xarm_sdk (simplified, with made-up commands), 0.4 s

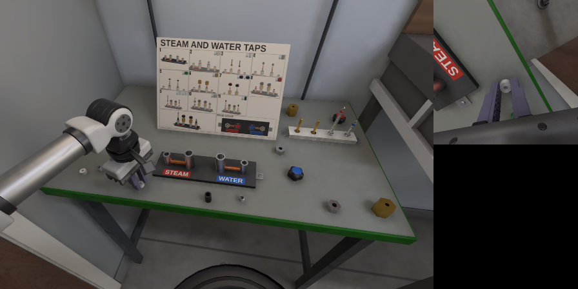R 545 268 28, 1 0 -100, -95 30 0, 16. Base. Head 8 46. Camera 250 12 516, 69 10 -72, 15 -99 0
arm.set_servo_cartesian([545.2, 268.1, 28.1, -179.8, 0.3, -107.7])
arm.set_gripper_position(126)
base.move(0.0, 0.0, 0.0)
head.move(8.5, 45.9)

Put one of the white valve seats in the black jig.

arm.set_servo_cartesian([578.2, 222.1, 82.3, -179.8, 0.4, -106.8])
arm.set_gripper_position(49)
base.move(-0.1, 0.0, 0.0)
